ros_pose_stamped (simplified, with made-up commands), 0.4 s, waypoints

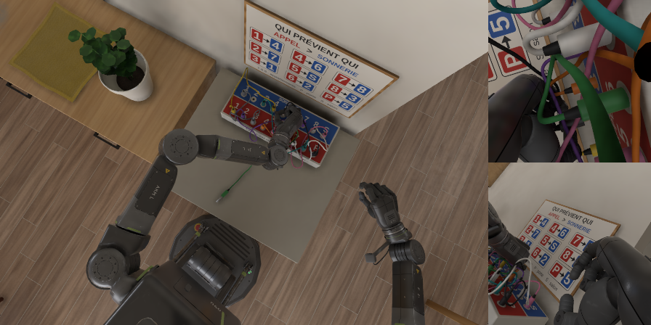R 611 -173 197, 33 73 -60, 25 55 80, 10, tips 17 29 106, 18 65 108, 6 43 74, -10 41 66, -21 39 60. L 700 179 105, 50 76 -41, -85 52 -8, 1, tips 17 -35 106, 18 -57 108, 6 -46 62, -10 -43 56, -22 -42 51. Base. Camera 339 72 1050, 12 10 -99, 64 -77 0
right_pose: {position: {x: 0.6111, y: -0.1732, z: 0.1967}, orientation: {x: 0.190, y: 0.875, z: 0.436, w: 0.097}}
right_gripper: {position: 0.0104}
right_thumb: {thumb_x: 0.0173, thumb_y: 0.0286, thumb_z: 0.1061}
right_index: {index_x: 0.0177, index_y: 0.0649, index_z: 0.1079}
right_middle: {middle_x: 0.0058, middle_y: 0.0431, middle_z: 0.0741}
right_ring: {ring_x: -0.0100, ring_y: 0.0407, ring_z: 0.0656}
right_little: {little_x: -0.0210, little_y: 0.0393, little_z: 0.0596}
left_pose: {position: {x: 0.6996, y: 0.1791, z: 0.1053}, orientation: {x: -0.427, y: 0.722, z: 0.238, w: 0.490}}
left_gripper: {position: 0.0013}
left_thumb: {thumb_x: 0.0167, thumb_y: -0.0350, thumb_z: 0.1057}
left_index: {index_x: 0.0184, index_y: -0.0571, index_z: 0.1080}
left_middle: {middle_x: 0.0064, middle_y: -0.0455, middle_z: 0.0621}
left_ring: {ring_x: -0.0104, ring_y: -0.0434, ring_z: 0.0558}
left_little: {little_x: -0.0221, little_y: -0.0422, little_z: 0.0507}
base: {forward: 0.0000, left: 0.0000, turn_left: 0.000}

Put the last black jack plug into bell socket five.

right_pose: {position: {x: 0.6113, y: -0.1733, z: 0.1967}, orientation: {x: 0.190, y: 0.875, z: 0.435, w: 0.097}}
right_gripper: {position: 0.0106}
right_thumb: {thumb_x: 0.0173, thumb_y: 0.0286, thumb_z: 0.1060}
right_index: {index_x: 0.0169, index_y: 0.0648, index_z: 0.1078}
right_middle: {middle_x: 0.0057, middle_y: 0.0432, middle_z: 0.0743}
right_ring: {ring_x: -0.0100, ring_y: 0.0410, ring_z: 0.0653}
right_little: {little_x: -0.0215, little_y: 0.0393, little_z: 0.0591}
left_pose: {position: {x: 0.6993, y: 0.1799, z: 0.0982}, orientation: {x: -0.426, y: 0.721, z: 0.240, w: 0.491}}
left_gripper: {position: 0.0002}
left_thumb: {thumb_x: 0.0207, thumb_y: -0.0600, thumb_z: 0.0897}
left_index: {index_x: 0.0234, index_y: -0.0341, index_z: 0.0910}
left_middle: {middle_x: 0.0064, middle_y: -0.0455, middle_z: 0.0622}
left_ring: {ring_x: -0.0105, ring_y: -0.0434, ring_z: 0.0556}
left_little: {little_x: -0.0214, little_y: -0.0416, little_z: 0.0504}
